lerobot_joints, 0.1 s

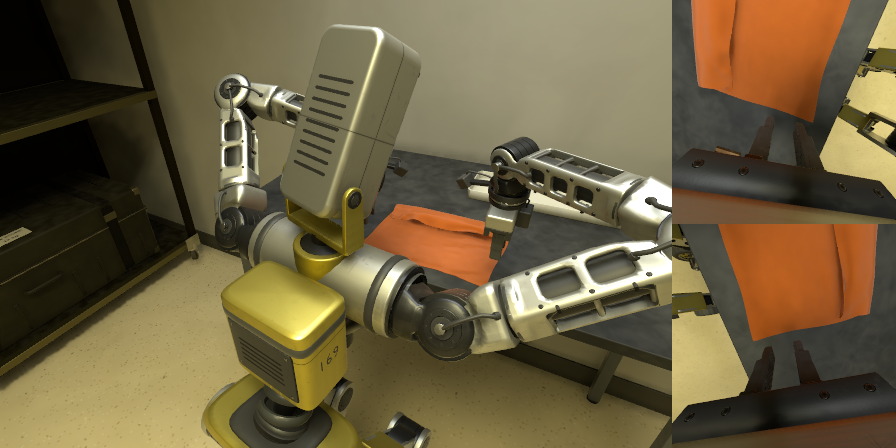R joints 148 54 -121 126 -62 82 -33, 340 -200 73, 16 2 -99, 98 11 16, 28. L joints 144 33 -109 126 -56 76 -1, 307 93 74, 16 2 -99, -98 -11 -17, 28. Torso joints 222. Base. Camera -356 -347 554, 66 53 -54, 60 -80 -5
{"right_j1.pos": 148.1, "right_j2.pos": 53.8, "right_j3.pos": -121.3, "right_j4.pos": 126.5, "right_j5.pos": -61.6, "right_j6.pos": 81.9, "right_j7.pos": -33.4, "right_grip.pos": 25, "left_j1.pos": 143.7, "left_j2.pos": 32.6, "left_j3.pos": -109.5, "left_j4.pos": 126.1, "left_j5.pos": -56.0, "left_j6.pos": 76.3, "left_j7.pos": -1.2, "left_grip.pos": 25, "t1.pos": 222.3, "forward.pos": 0.0, "left.pos": 0.0, "turn_left.pos": 0.0}

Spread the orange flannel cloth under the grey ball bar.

{"right_j1.pos": 146.5, "right_j2.pos": 55.9, "right_j3.pos": -118.3, "right_j4.pos": 126.1, "right_j5.pos": -55.1, "right_j6.pos": 89.8, "right_j7.pos": -34.1, "right_grip.pos": 25, "left_j1.pos": 142.7, "left_j2.pos": 34.5, "left_j3.pos": -107.7, "left_j4.pos": 126.0, "left_j5.pos": -47.2, "left_j6.pos": 79.2, "left_j7.pos": -3.3, "left_grip.pos": 25, "t1.pos": 221.6, "forward.pos": 0.0, "left.pos": 0.0, "turn_left.pos": 0.0}
